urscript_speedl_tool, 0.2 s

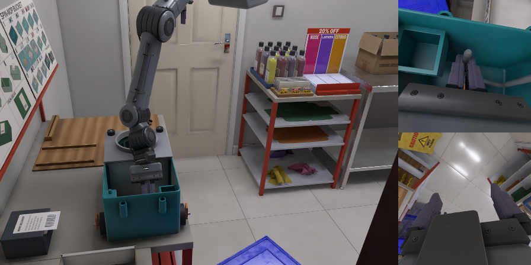R -104 407 2065, 0 100 0, 48 0 88, 94. L -121 694 806, 18 71 -68, -98 5 -20, 10. Base. Camera 795, 2 48 88, 100 -4 0

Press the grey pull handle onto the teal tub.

speedl(in_tool([0.000, 0.000, 0.000, 0.00, 0.00, 0.00]), a=5) # right
rq_move(0) # right
speedl(in_tool([0.020, 0.000, -0.025, -0.12, 0.14, 0.11]), a=5) # left
rq_move(255) # left
set_base([0.000, 0.000, 0.00])
